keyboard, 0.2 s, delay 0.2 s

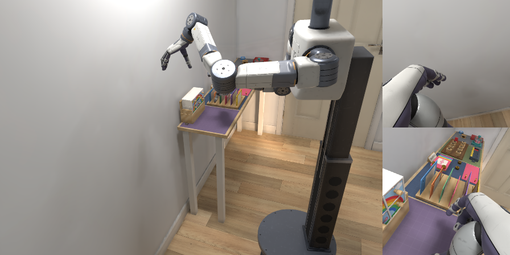R 110 866 1747, -35 92 15, 41 0 91, 49, tips 15 2 124, 15 90 126, 7 44 74, -10 40 66, -21 39 59. L -99 497 1351, 0 100 0, 99 0 -14, 96, tips 15 12 123, 21 -106 124, 4 -106 125, -13 -107 122, -28 -104 102. Camera 1020, -4 53 85, 100 7 0

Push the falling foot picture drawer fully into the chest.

-
